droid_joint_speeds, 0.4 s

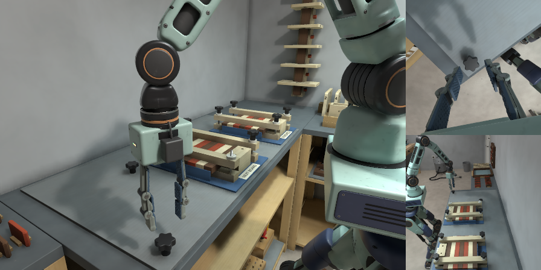R joints -30 27 6 118 -5 36 71, 380 238 101, 0 -1 -100, -54 -84 1, 50. Torso joints 365. Base. Camera 147 590 401, 38 -87 -32, -92 -40 0

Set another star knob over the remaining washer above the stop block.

[-0.03, 0.05, 0.00, -0.02, -0.02, -0.03, 0.01, 0.64, 0.000, 0.000, 0.000, 0.000]
